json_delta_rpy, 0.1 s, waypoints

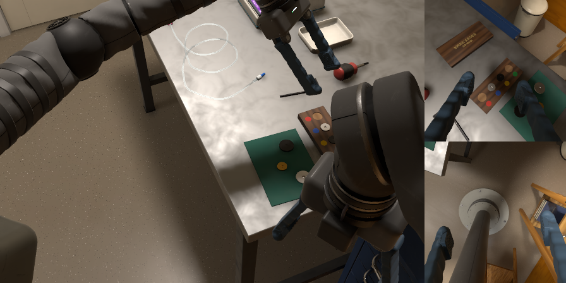R 400 -115 276, 0 0 -100, 19 -98 0, 124. L 723 162 153, 16 -62 -77, -97 -24 -1, 60. Camera 140 -214 847, 38 46 -80, 75 -67 -3

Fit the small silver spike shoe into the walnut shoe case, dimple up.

{"right": {"position": {"x": 0.0, "y": 0.0, "z": 0.1}, "rotation": {"roll": -0.1, "pitch": 0.0, "yaw": 0.0}}, "left": {"position": {"x": -3.5, "y": 11.2, "z": 14.0}, "rotation": {"roll": -9.4, "pitch": -2.1, "yaw": 1.2}}}
